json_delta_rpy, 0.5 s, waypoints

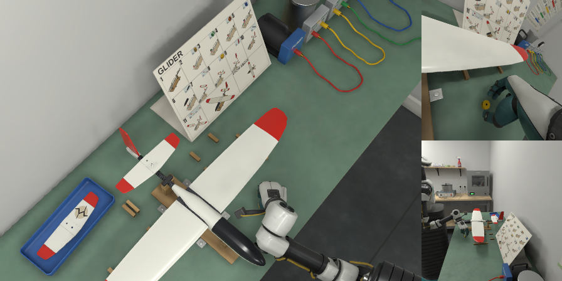R 335 -369 37, 0 0 -100, 47 -88 0, 33, tips 15 23 124, 24 71 126, 6 70 126, -10 40 66, -21 39 60. Base. Camera 293 131 1441, 18 -39 -90, -87 -48 3

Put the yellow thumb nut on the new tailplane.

{"arm": {"position": {"x": 0.0, "y": -1.1, "z": -18.8}, "thumb": {"thumb_x": 0.2, "thumb_y": 0.2, "thumb_z": 0.1}, "index": {"index_x": 0.0, "index_y": -0.7, "index_z": -0.2}, "middle": {"middle_x": 0.0, "middle_y": 0.2, "middle_z": 0.1}, "ring": {"ring_x": 0.0, "ring_y": 0.0, "ring_z": 0.2}, "little": {"little_x": 0.2, "little_y": 0.0, "little_z": 0.2}}}
